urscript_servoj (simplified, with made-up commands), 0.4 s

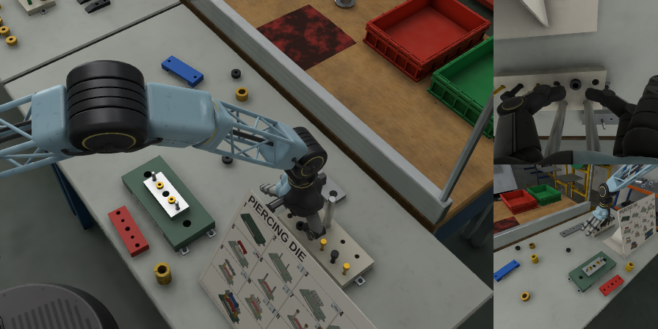R joints 30 58 23 82 -30 41 -90, 827 -225 905, 7 -3 -100, -7 100 -3, 32, tips 0 -29 158, 30 125 157, 0 26 160, -30 124 157. Torso joints 607. Base. Camera 389 -820 2118, 26 54 -80, 90 -43 0
servoj([0.5297, 1.0116, 0.3938, 1.4347, -0.5217, 0.7199, -1.5765])
rq_move(202)
set_thumb([0.000, -0.029, 0.158])
set_index([0.030, 0.125, 0.157])
set_middle([0.000, 0.026, 0.160])
set_ring([-0.030, 0.124, 0.157])
set_torso([0.607])
set_base([0.000, 0.000, 0.0000])

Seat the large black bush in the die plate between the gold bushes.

servoj([0.5174, 1.0252, 0.3772, 1.4371, -0.5351, 0.6943, -1.5615])
set_base([0.000, 0.000, 0.0001])
